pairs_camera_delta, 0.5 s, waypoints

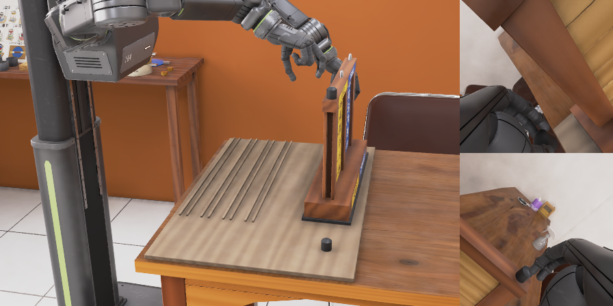R 159 -168 1380, 24 92 31, 93 -13 -34, 42, tips 12 12 105, 20 66 106, 6 67 107, -9 34 56, -18 33 50. L 315 -147 1801, 4 93 38, -96 -7 27, 15, tips 12 -23 105, 21 -49 106, 5 -52 105, -9 -36 47, -18 -35 43. Base. Camera 1479, -3 -93 -38

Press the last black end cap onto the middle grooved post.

R: position x=-22 y=+92 z=-8 rotation rx=+1.1 ry=-1.5 rz=+3.7 grip=+1 thumb thumb_x=+0 thumb_y=+0 thumb_z=+0 middle middle_x=-1 middle_y=+0 middle_z=-1 ring ring_x=+0 ring_y=+0 ring_z=+0 little little_x=+0 little_y=+0 little_z=+0 | L: position x=-76 y=-99 z=-72 rotation rx=-0.2 ry=+0.0 rz=-0.3 grip=-14 thumb thumb_x=+3 thumb_y=-19 thumb_z=-6 index index_x=-3 index_y=+12 index_z=-5 middle middle_x=+0 middle_y=+6 middle_z=-2 ring ring_x=+0 ring_y=+1 ring_z=+0 little little_x=+0 little_y=+0 little_z=+0 | base forward=+0 left=+0 turn_left=+0.0
